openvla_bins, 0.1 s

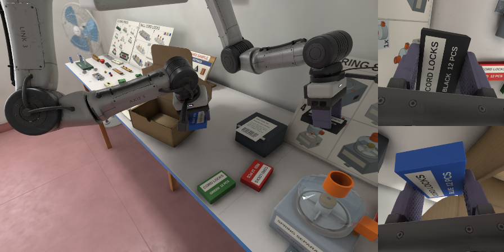R 28 -34 624, 28 53 80, -96 16 23, 54. L 362 -20 509, 25 91 34, -77 39 -50, 54. Base. Camera 446, -5 -82 -58

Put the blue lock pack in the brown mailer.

116 123 132 127 105 121 114 128 128 128 128 128 128 114 128 128 128
